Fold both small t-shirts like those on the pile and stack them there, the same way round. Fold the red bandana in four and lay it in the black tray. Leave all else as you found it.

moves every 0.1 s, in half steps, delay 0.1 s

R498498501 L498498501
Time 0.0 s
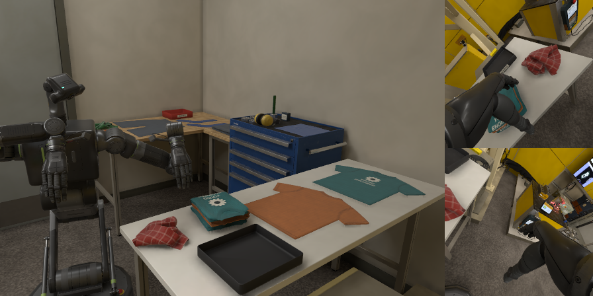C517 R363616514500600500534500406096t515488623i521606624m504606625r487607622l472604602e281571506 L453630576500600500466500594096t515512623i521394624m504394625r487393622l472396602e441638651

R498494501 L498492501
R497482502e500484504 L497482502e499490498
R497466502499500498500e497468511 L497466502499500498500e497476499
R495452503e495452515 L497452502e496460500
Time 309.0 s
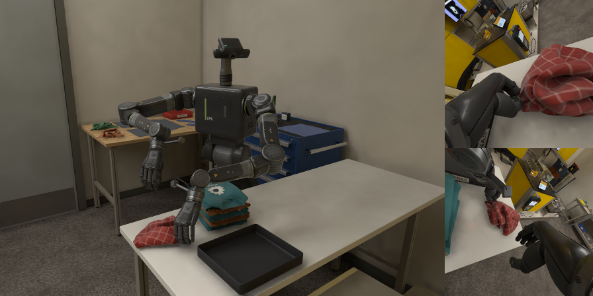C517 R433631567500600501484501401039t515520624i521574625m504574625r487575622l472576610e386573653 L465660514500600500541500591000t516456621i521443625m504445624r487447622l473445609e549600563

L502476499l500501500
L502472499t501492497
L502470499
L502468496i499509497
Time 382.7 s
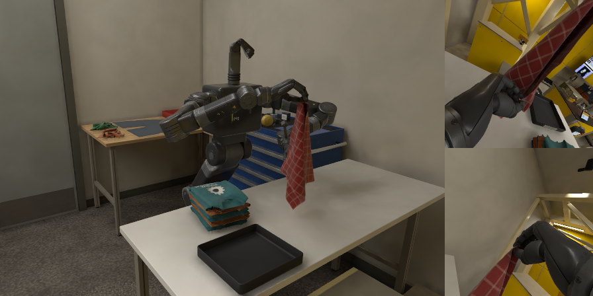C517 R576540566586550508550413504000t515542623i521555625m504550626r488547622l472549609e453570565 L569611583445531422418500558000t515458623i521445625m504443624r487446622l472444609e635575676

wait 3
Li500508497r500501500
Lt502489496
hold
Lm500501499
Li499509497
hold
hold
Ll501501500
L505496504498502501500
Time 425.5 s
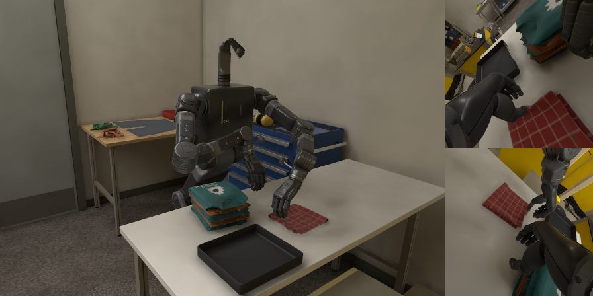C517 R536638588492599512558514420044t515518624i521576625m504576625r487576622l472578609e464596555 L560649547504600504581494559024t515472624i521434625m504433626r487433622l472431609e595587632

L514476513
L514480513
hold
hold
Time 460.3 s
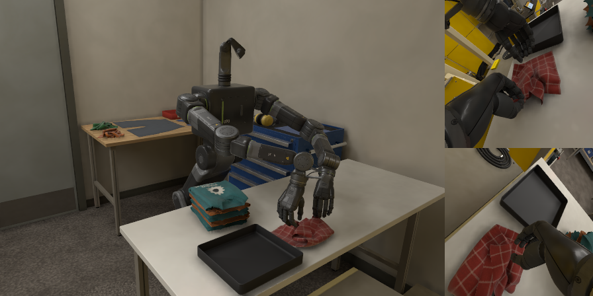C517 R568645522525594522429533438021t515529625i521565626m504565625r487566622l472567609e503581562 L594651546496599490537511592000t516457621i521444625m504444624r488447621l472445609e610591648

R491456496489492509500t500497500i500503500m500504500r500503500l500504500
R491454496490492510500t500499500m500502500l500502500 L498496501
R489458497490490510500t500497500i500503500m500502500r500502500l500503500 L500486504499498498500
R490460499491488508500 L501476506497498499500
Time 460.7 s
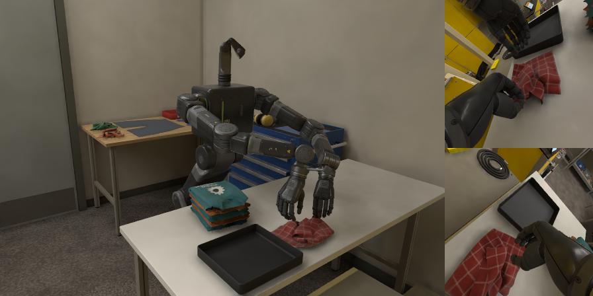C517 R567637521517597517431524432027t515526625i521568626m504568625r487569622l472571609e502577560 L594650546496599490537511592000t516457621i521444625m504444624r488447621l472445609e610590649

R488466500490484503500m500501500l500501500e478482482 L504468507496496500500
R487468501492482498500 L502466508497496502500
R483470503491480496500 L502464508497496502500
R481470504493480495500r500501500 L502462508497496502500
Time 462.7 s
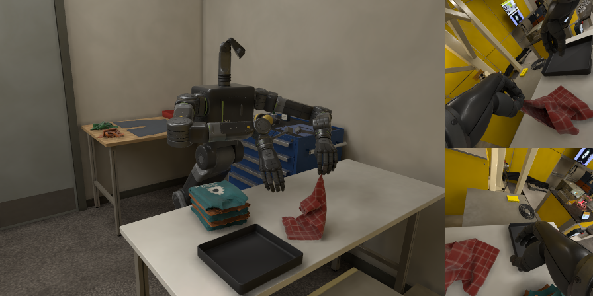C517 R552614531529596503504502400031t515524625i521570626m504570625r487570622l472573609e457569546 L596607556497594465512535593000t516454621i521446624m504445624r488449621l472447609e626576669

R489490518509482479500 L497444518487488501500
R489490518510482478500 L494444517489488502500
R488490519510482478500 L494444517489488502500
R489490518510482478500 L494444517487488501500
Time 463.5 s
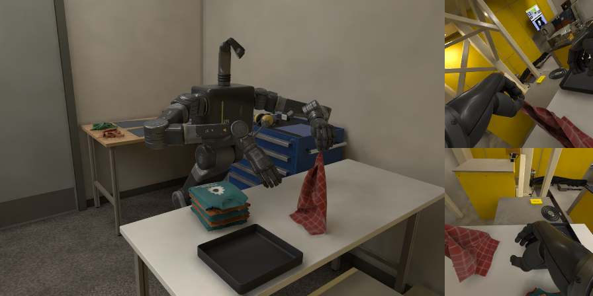C517 R549610539552581525531509405031t515524625i521570626m504570625r487570622l472573609e436572550 L595585561502586449496551586000t516454621i521446624m504445624r488449621l472447609e628575675

R490496519509482479500 L495444515487488498500
R489494518509482479500 L494444513486488496500
R492492518510482481500 L494444513486488496500e502486496
R492494518510484481500 L495444512486488496500
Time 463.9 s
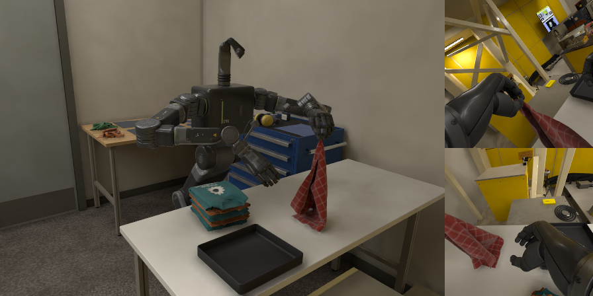C517 R547609543559571537544510411031t515524625i521570626m504570625r487570622l472573609e429573553 L594574563508581442490558581000t516454621i521446624m504445624r488449621l472447609e628574675

R492496518510484481500 L496446514489488497500
R492496518508484482500 L495448512489490497500
R491496517508484482500 L495448512489490497500
R492496518508484482500 L495448512488488495500
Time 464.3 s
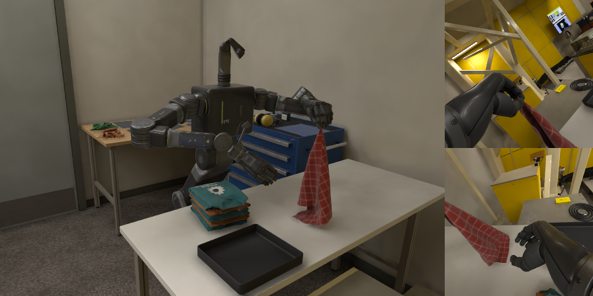C517 R546608547563561548555509417031t515524625i521570626m504570625r487570622l472573609e424573555 L593564565515576437485565575000t516454621i521446624m504445624r488449621l472447609e628571673

R493496516508486482500 L495448512489488497500
R494498517508486482500 L494450510489490497500
R494498517507486484500 L497450511489490497500
R494498517507486484500 L495452512489490497500
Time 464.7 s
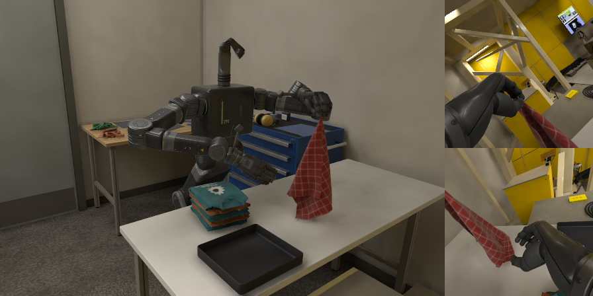C517 R545608550565550557563506423031t515524625i521570626m504570625r487570622l472573609e421575556 L593554567521571433481570569000t516454621i521446624m504445624r488449621l472447609e627569670

R496498516507488484500 L494454510489490497500e496478484
R495500515505488485500 L496456509489490497500
R495498515506488487500 L498456508489490497500
R496500516506488487500 L498460508492490498500
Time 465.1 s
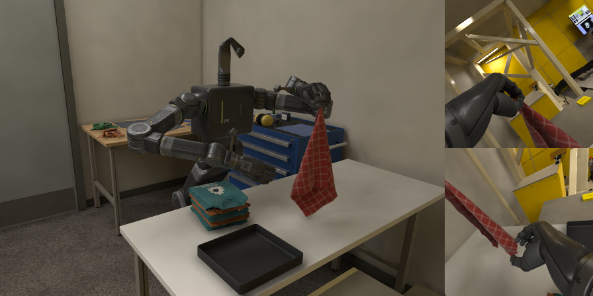C517 R544608552564542564569503428031t515524625i521570626m504570625r487570622l472573609e421578558 L593546568527566430478575563000t516454621i521446624m504445624r488449621l472447609e627566668

R497498515505490488500 L496460509492492498500
R496498514503492489500 L498462508492492498500
R498498508502494492500 L498464508492492498500
L498466508492492498500
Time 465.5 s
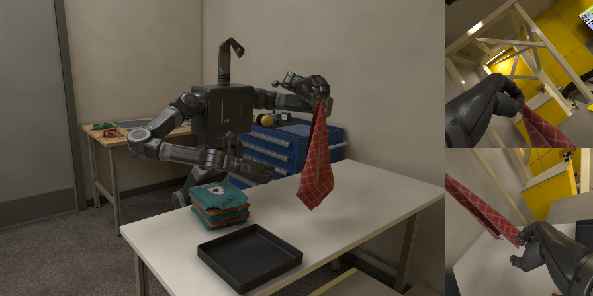C517 R543607555563534570574500433031t515524625i521570626m504570625r487570622l472573609e420586561 L592537569532561428476579556000t516454621i521446624m504445624r488449621l472447609e626562664

L497468506492494498500
L497470506494494497500
L499480505
hold
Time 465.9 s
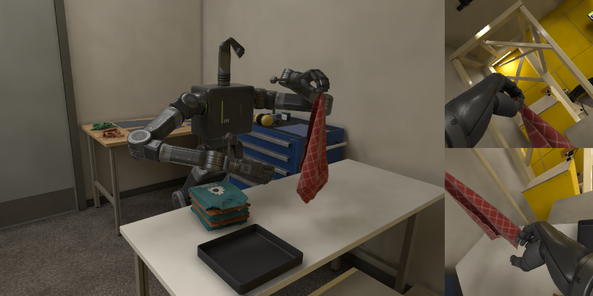C517 R543608555563534570575500433031t515524625i521570626m504570625r487570622l472573609e420586561 L592532569536558427475582552000t516454621i521446624m504445625r488449621l472447609e625560661

L502498503498500501500
hold
hold
hold
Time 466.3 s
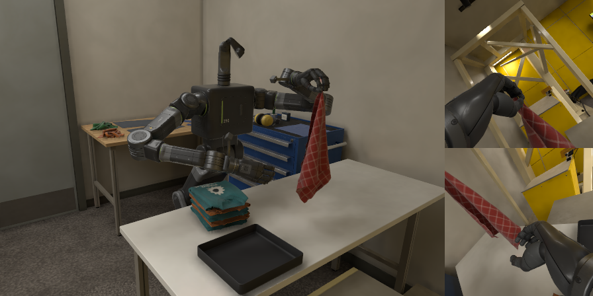C517 R543608555563534570575500433031t515524625i521570626m504570625r487570622l472573609e420586561 L592532569536557426475582551000t516454621i521446624m504445625r488449621l472447609e625561661

hold
R502498503 L500500504
L501500506
hold
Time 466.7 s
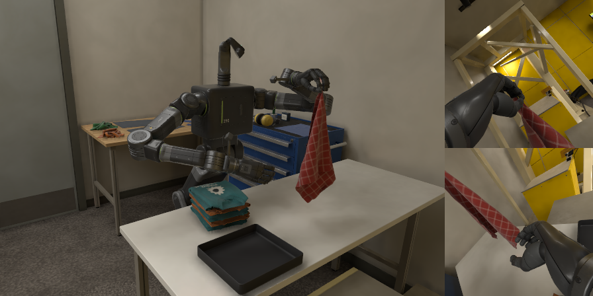C517 R543608555563534570575500433031t515524625i521570626m504570625r487570622l472573609e421586561 L592532570536557426475582551000t516454621i521446624m504445625r488449621l472447609e625561662

hold
hold
hold
hold
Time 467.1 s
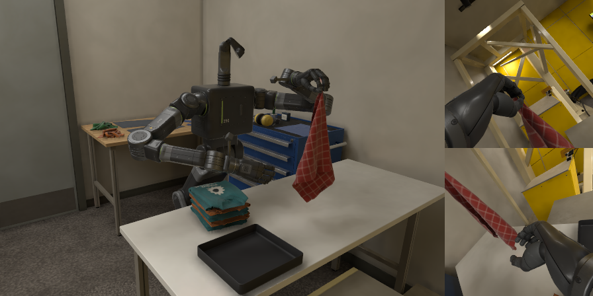C517 R543608555563534570575500433031t515524625i521570626m504570625r487570622l472573609e421586561 L592532570536557426475582551000t516454621i521446624m504445625r488449621l472447609e625561662

hold
hold
hold
hold
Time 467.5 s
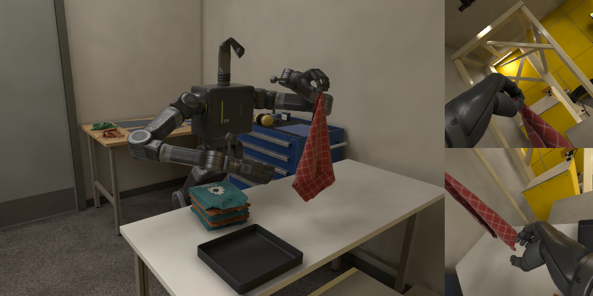C517 R543608555563534570575500433031t515524625i521570626m504570625r487570622l472573609e421586561 L592532570536557426475582551000t516454621i521446624m504445625r488449621l472447609e625561662

hold
hold
hold
hold
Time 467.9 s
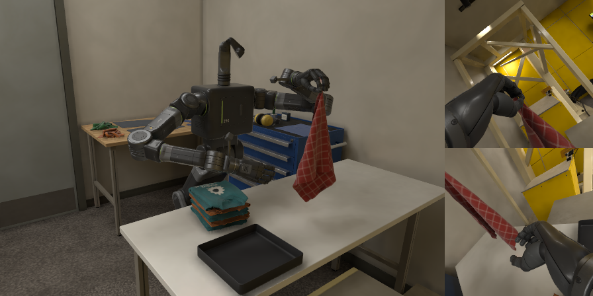C517 R543608555563534570575500433031t515524625i521570626m504570625r487570622l472573609e421586561 L592532570536557426475582551000t516454621i521446624m504445625r488449621l472447609e625561662

hold
hold
hold
hold
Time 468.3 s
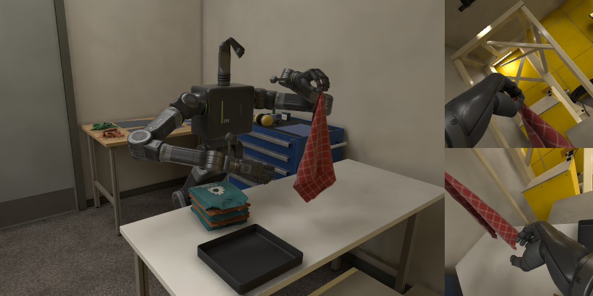C517 R543608555563534570575500433031t515524625i521570626m504570625r487570622l472573609e421586561 L592532570536557426475582551000t516454621i521446624m504445625r488449621l472447609e625561662

hold
hold
hold
hold
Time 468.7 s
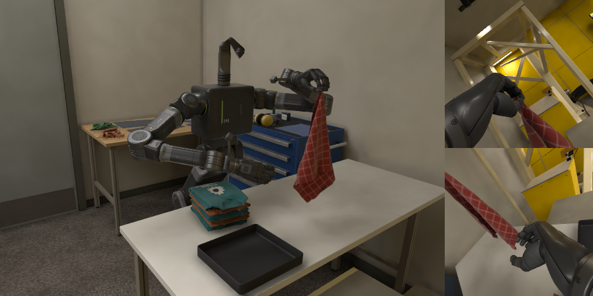C517 R543608555563534570575500433031t515524625i521570626m504570625r487570622l472573609e421586561 L592532570536557426475582551000t516454621i521446624m504445625r488449621l472447609e625561662

hold
hold
hold
hold
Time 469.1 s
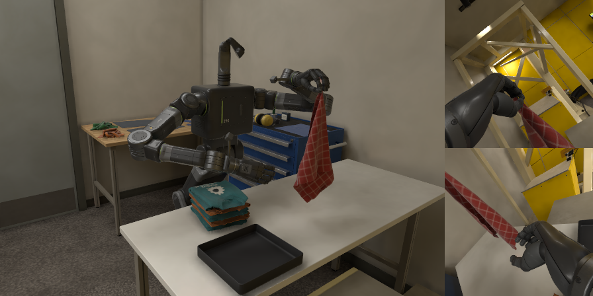C517 R543608555563534570575500433031t515524625i521570626m504570625r487570622l472573609e421586561 L592532570536557426475582551000t516454621i521446624m504445625r488449621l472447609e625561662

hold
hold
hold
hold
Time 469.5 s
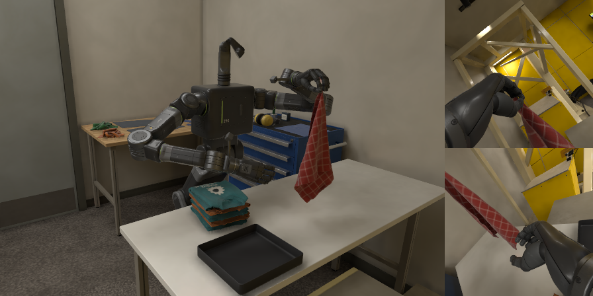C517 R543608555563534570575500433031t515524625i521570626m504570625r487570622l472573609e421586561 L592532570536557426475582551000t516454621i521446624m504445625r488449621l472447609e625561662

hold
hold
hold
hold
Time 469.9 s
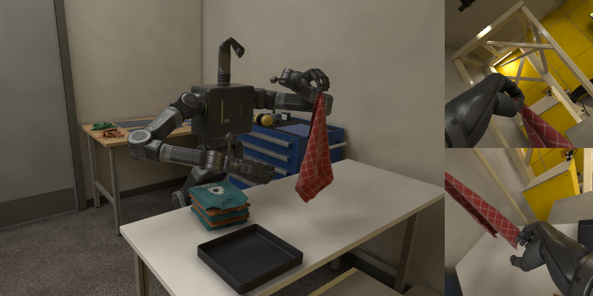C517 R543608555563534570575500433031t515524625i521570626m504570625r487570622l472573609e421586561 L592532570536557426475582551000t516454621i521446624m504445625r488449621l472447609e625561662

hold
R506496506500502500500
R512498509502502499500
R519498512503504498500
R521498513502504496500
R521496513502504496500e516500491
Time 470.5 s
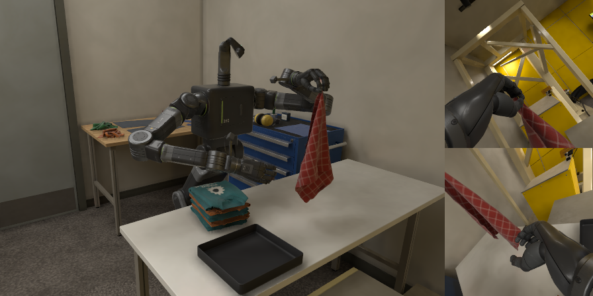C517 R546608556564532569573500432031t515524625i521570626m504570625r487570622l472573609e422587560 L592532570536557426475582551000t516454621i521446624m504445625r488449621l472447609e625561662

R522498515502504496500 Le502494503
R525500516502504496500
R526498517502504496500i500499500m500499500l500499500
R528500516503504498500
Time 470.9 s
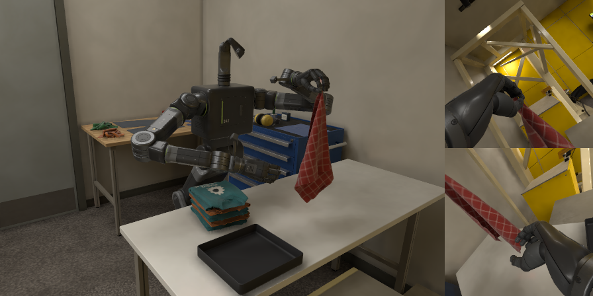C517 R551607559567529568571499430031t515524625i521570626m504570625r487570622l472573609e425588559 L592532570536557426475582551000t516454621i521446624m504445625r488449621l472447609e625560662

R528498516504506495500
R528500516504506495500
R529500518504506495500t500501500r500499500
R532500519504506495500
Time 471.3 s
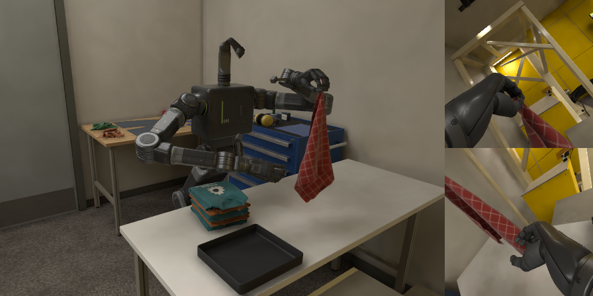C517 R556608561570525567569500427030t515524625i521569626m504569625r487570622l472572609e430589557 L592532570536557426475582551000t516454621i521446624m504445625r488449621l472447609e625560662

R532500519504506495500
R532500519504506495500
R531498517502506496500i500499500l500499500
R530498520502506496500
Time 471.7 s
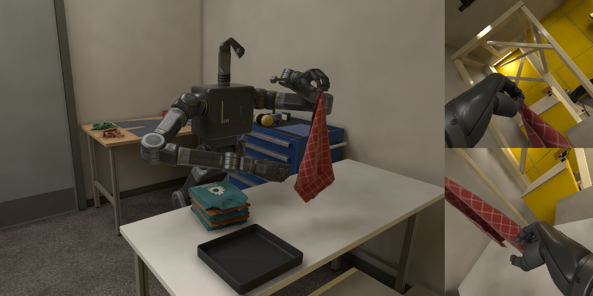C517 R563608565574521564566500425029t515525625i521569626m504569625r487569622l472572609e436587554 L592532570536557426475582551000t516454621i521446624m504445625r488449621l472447609e625560662

R530500520502506496500
R530500520503506498500
R531500517503506498500m500499500
R529498518502506496500
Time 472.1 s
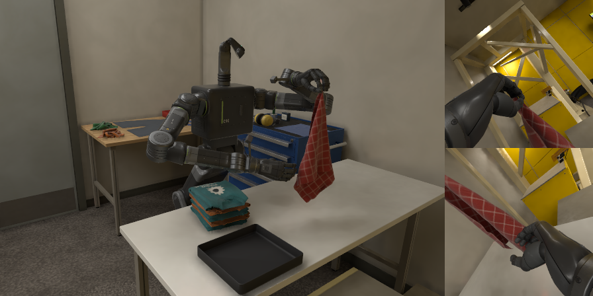C517 R569608568577518562563500422029t515525625i521568626m504569625r487569622l472571609e443583551 L592532570536557426475582551000t516454621i521446624m504445625r488449621l472447609e625560662

R529500518502506496500
R529500518502506496500
R529500518
R526498517501504497500
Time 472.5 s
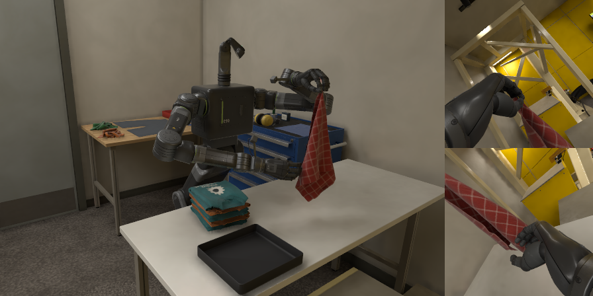C517 R575608571579515559560500420029t515525625i521568626m504568625r487569622l472571609e450584550 L592532570536557426475582551000t516454621i521446624m504445625r488449621l472447609e625560662

R526498517
R525498516
R524498514
R521498513
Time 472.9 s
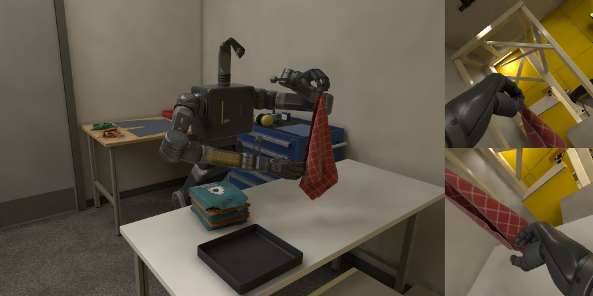C517 R581608574580514558559500419029t515525625i521568626m504568625r487569622l472571609e456583549 L592532570536557426475582551000t516454621i521446624m504445625r488449621l472447609e625560662

R519500512
R519498512
R515498510
R509498508
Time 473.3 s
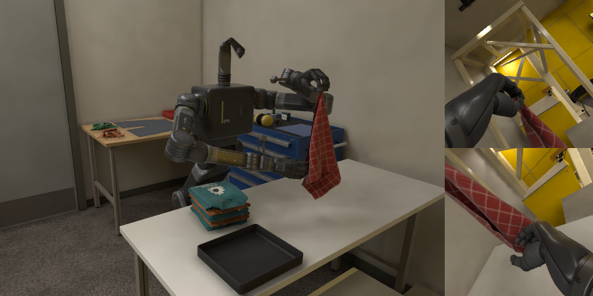C517 R585608576580514558559500419029t515525625i521568626m504568625r487569622l472571609e461583549 L592532570536557426475582551000t516454621i521446624m504445625r488449621l472447609e625560662

hold
hold
hold
hold
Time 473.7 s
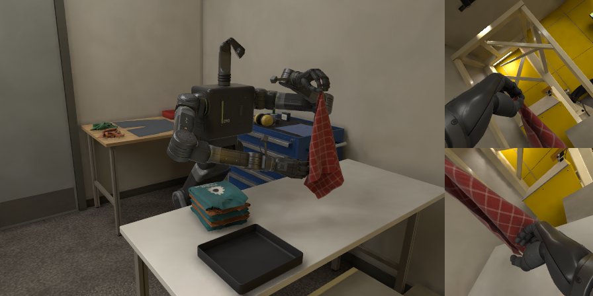C517 R586608577580514558559500419029t515525625i521568626m504568625r487569622l472571609e461583549 L592532570536557426475582551000t516454621i521446624m504445625r488449621l472447609e625560662

hold
R497498499
hold
hold
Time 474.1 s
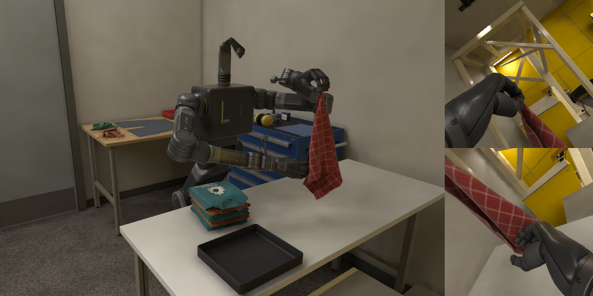C517 R586608576580514558559500419029t515525625i521568626m504568625r487569622l472571609e461583549 L592532570536557426475582551000t516454621i521446624m504445625r488449621l472447609e625560662

hold
hold
hold
hold
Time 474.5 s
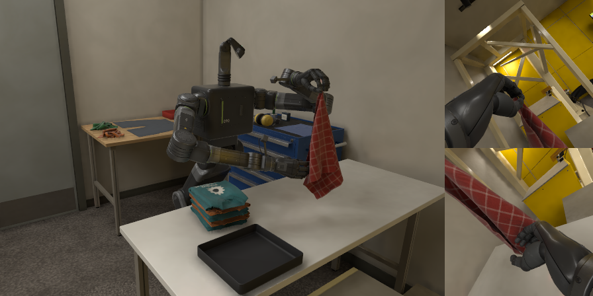C517 R586608576580514558559500419029t515525625i521568626m504568625r487569622l472571609e461583549 L592532570536557426475582551000t516454621i521446624m504445625r488449621l472447609e625560662

hold
hold
hold
hold
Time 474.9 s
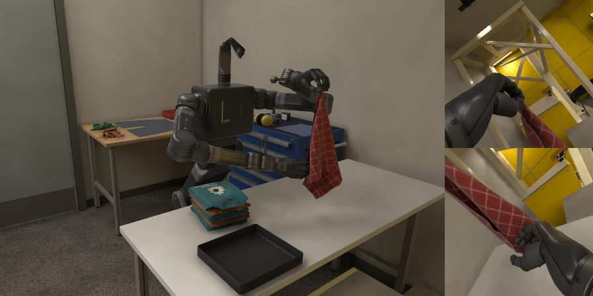C517 R586608576580514558559500419029t515525625i521568626m504568625r487569622l472571609e461583549 L592532570536557426475582551000t516454621i521446624m504445625r488449621l472447609e625560662

hold
hold
hold
hold
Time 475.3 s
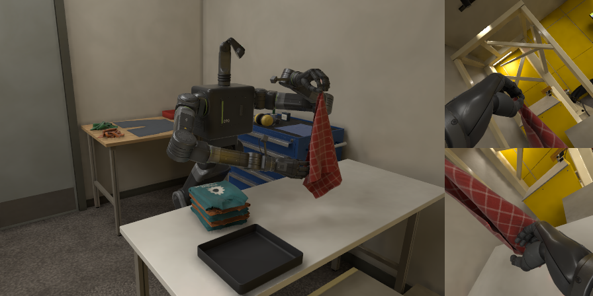C517 R586608576580514558559500419029t515525625i521568626m504568625r487569622l472571609e461583549 L592532570536557426475582551000t516454621i521446624m504445625r488449621l472447609e625560662

hold
R499496503500496500500r500499500
R501496506500492500500t500501500l500499500
R503498505500488500500
R504498507500486500500i500499500
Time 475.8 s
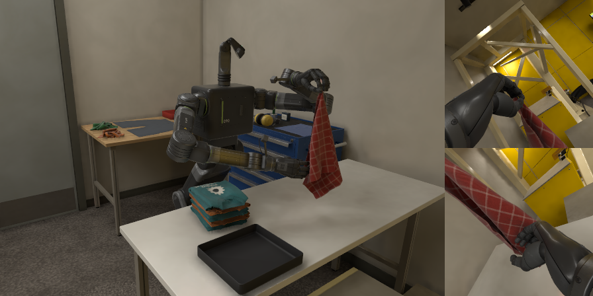C517 R586608577578514561561500421028t515525625i521568626m504568625r487569622l472571609e461585550 L592532570536557426475582551000t516454621i521446624m504445625r488449621l472447609e625560662

R504498507500484500500
R505498509500484500500m500499500r500499500
R505498509500484500500
R505498509500484500500t500501500l500499500
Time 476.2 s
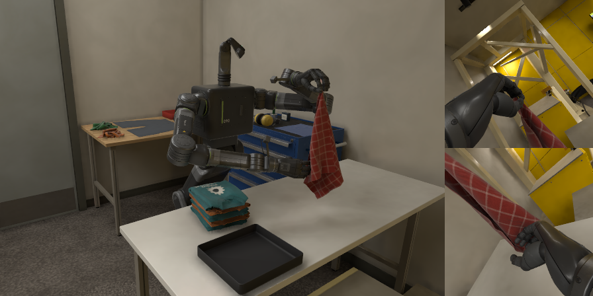C517 R587608578571514569569500428027t515526625i521567625m504568625r487568622l472570609e460591552 L592532570536557426475582551000t516454621i521446624m504445625r488449621l472447609e625560662

R504498507500486500500
R503498505500486500500
R503498505500488500500
R501498506500490500500
